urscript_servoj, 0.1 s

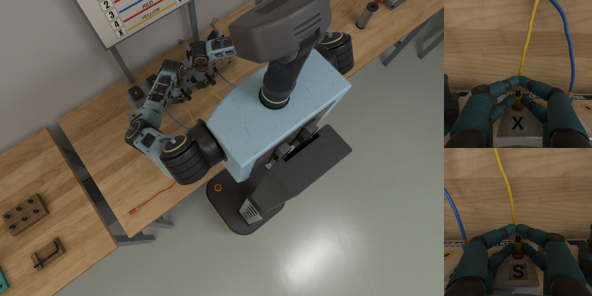R joints 51 17 -81 73 53 -75 -32, 467 -57 60, 3 0 -100, 0 100 0, 0, tips 18 -9 128, 19 4 127, -19 12 129, -19 -12 129. L joints 44 17 -71 74 47 -80 -36, 466 67 62, 1 0 -100, -2 100 0, 0, tips 19 6 127, 19 -4 127, -19 -11 129, -19 11 129. Torso joints 899. Base. Camera -114 265 1147, 25 -18 -95, -60 -80 -1
servoj([0.8854, 0.2949, -1.4165, 1.2708, 0.9282, -1.3118, -0.5602]) # right
rq_move(255) # right
set_thumb([0.018, -0.009, 0.128]) # right
set_index([0.019, 0.004, 0.127]) # right
set_middle([-0.019, 0.012, 0.129]) # right
set_ring([-0.019, -0.012, 0.129]) # right
servoj([0.7715, 0.2950, -1.2326, 1.2841, 0.8180, -1.4001, -0.6274]) # left
rq_move(255) # left
set_thumb([0.019, 0.006, 0.127]) # left
set_index([0.019, -0.004, 0.127]) # left
set_middle([-0.019, -0.011, 0.129]) # left
set_ring([-0.019, 0.011, 0.129]) # left
set_torso([0.899])
set_base([0.000, 0.000, 0.0000])

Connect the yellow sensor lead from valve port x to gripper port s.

servoj([0.8974, 0.2676, -1.4085, 1.2109, 0.9379, -1.3032, -0.5940]) # right
set_thumb([0.019, 0.019, 0.107]) # right
set_index([0.019, -0.033, 0.092]) # right
set_middle([-0.019, -0.032, 0.089]) # right
set_ring([-0.019, 0.033, 0.089]) # right
servoj([0.7722, 0.2933, -1.2319, 1.2796, 0.8200, -1.4004, -0.6287]) # left
set_thumb([0.018, -0.020, 0.108]) # left
set_index([0.019, 0.033, 0.091]) # left
set_middle([-0.019, 0.033, 0.088]) # left
set_ring([-0.019, -0.034, 0.088]) # left
set_base([0.000, 0.000, -0.0001])
